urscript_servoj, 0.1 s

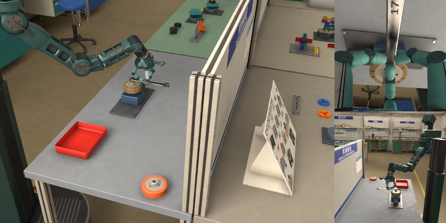R joints -24 38 72 16 -75 157, 572 254 128, -3 0 -100, -67 -74 2, 12, tips 0 -16 137, 15 9 138, -8 5 132. Torso joints 762. Base. Camera 678 -1416 1059, 1 83 -55, 100 0 2
servoj([-0.4198, 0.6700, 1.2568, 0.2879, -1.3116, 2.7457])
rq_move(235)
set_thumb([0.000, -0.016, 0.137])
set_index([0.015, 0.009, 0.138])
set_middle([-0.008, 0.005, 0.132])
set_torso([0.762])
set_base([0.000, 0.000, 0.0000])

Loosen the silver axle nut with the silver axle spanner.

servoj([-0.4263, 0.6931, 1.2054, 0.3191, -1.2926, 2.6959])
rq_move(255)
set_thumb([0.000, -0.012, 0.134])
set_index([0.007, 0.007, 0.134])
set_middle([-0.011, 0.005, 0.135])
set_base([0.000, 0.000, -0.0003])
